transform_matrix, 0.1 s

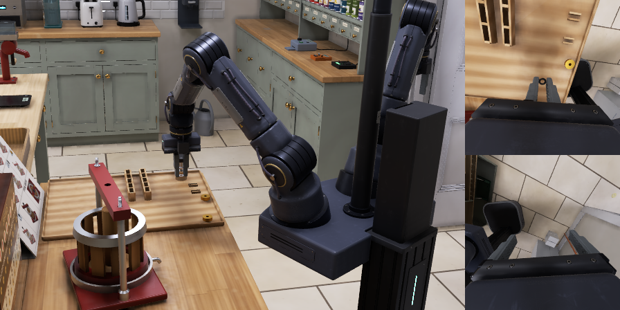R 183 -567 1166, 0 0 -100, 0 -100 0, 110. L 487 210 979, 0 0 -100, -45 -89 0, 15. Base. Camera -883 1290 1704, 68 -64 -36, -68 -73 3
right matrix: 1.000 0.000 -0.002 0.183 0.000 -1.000 0.002 -0.567 -0.002 -0.002 -1.000 1.166; gripper: 0.110
left matrix: 0.891 -0.455 0.004 0.487 -0.455 -0.891 -0.004 0.210 0.005 0.002 -1.000 0.979; gripper: 0.015
base: 0.000 0.000 0.000

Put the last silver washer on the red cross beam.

right matrix: 1.000 0.000 -0.002 0.183 0.000 -1.000 0.001 -0.567 -0.002 -0.001 -1.000 1.166
left matrix: 0.902 -0.431 -0.001 0.462 -0.431 -0.902 0.005 0.256 -0.003 -0.004 -1.000 0.998; gripper: 0.011
